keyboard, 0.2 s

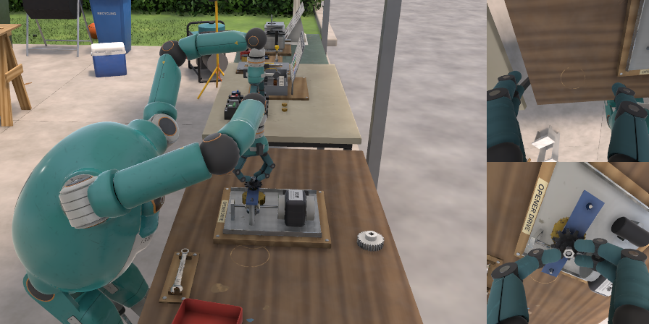R 29 700 1320, 0 100 0, 89 0 46, 17, tips 0 -17 129, 12 16 131, -12 16 131. L 42 591 1666, 0 100 0, -21 0 -98, 126, tips 0 75 145, 12 -74 147, -12 -74 147. Base. Camera 829, 0 44 90, 100 0 0

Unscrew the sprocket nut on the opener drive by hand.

R> e24 x1
